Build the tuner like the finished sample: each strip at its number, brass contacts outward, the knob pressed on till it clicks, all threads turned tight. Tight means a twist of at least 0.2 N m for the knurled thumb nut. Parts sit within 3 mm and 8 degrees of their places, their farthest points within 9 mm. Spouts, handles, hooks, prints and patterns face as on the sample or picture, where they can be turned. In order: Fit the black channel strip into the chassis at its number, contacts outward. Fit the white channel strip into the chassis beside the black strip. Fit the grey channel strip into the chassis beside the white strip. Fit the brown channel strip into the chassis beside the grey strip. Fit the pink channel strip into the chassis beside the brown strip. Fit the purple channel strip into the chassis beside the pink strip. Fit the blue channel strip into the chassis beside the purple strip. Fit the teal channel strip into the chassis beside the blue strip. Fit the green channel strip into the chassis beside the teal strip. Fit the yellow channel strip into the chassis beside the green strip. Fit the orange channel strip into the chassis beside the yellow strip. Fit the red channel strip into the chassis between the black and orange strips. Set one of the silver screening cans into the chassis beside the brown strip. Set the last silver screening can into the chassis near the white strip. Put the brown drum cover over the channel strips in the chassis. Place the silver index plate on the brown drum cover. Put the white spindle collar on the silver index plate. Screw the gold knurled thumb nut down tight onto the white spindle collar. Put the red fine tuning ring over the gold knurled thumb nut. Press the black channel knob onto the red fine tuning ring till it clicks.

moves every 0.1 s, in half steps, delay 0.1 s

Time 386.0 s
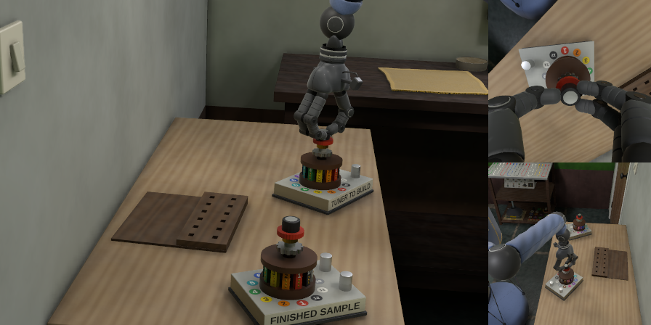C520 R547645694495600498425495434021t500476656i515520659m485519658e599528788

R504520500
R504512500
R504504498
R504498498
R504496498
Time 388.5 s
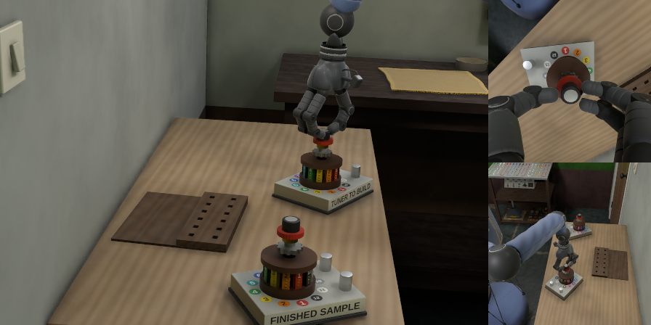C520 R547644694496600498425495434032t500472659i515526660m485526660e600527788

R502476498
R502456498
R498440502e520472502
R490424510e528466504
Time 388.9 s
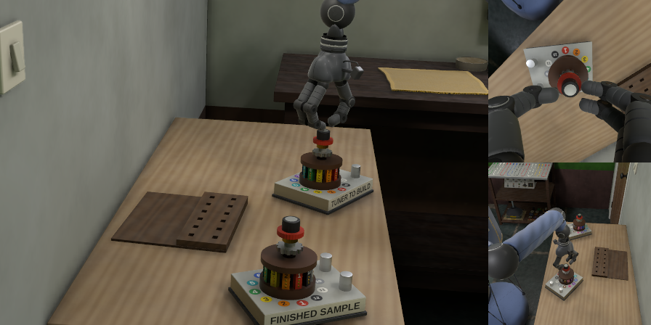C520 R547637694496600498425495434032t500472659i515526660m485526660e601525788

R482416518e532464506
R476426526e536452498
R472444530e532454496
R476468526e518478500
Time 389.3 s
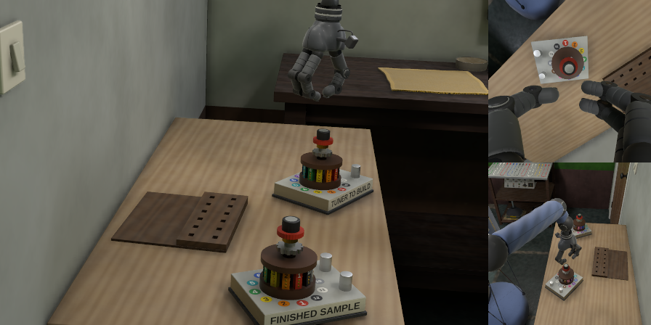C520 R542621699496600498425495434032t500472659i515526660m485526660e609515788

R484490518
R490506510
R496514504
hold
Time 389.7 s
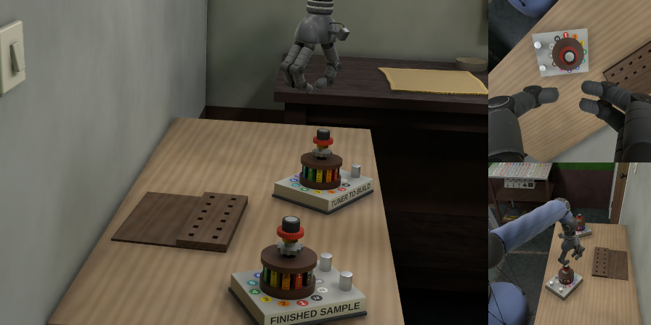C520 R539620703496600498425495434032t500472659i515526660m485526660e611513788

hold
hold
hold
R502498498
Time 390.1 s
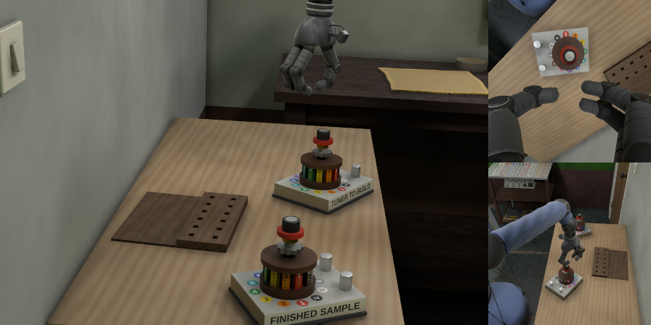C520 R539621703496600498425495434032t500472659i515526660m485526660e610513789

hold
hold
hold
hold
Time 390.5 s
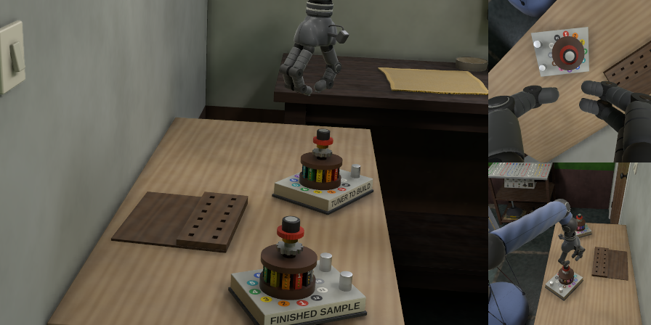C520 R539621703496600498425495434032t500472659i515526660m485526660e610514789

hold
hold
hold
hold
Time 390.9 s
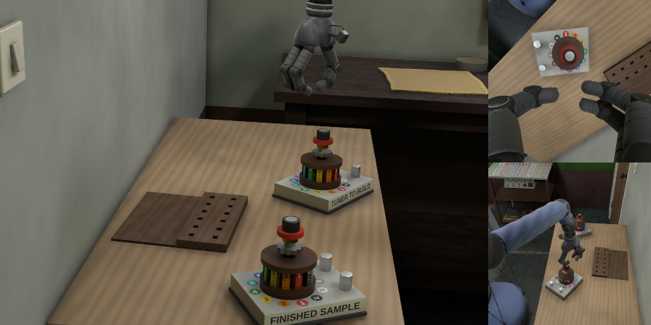C520 R539621703496600498425495434032t500472659i515526660m485526660e610514789

done
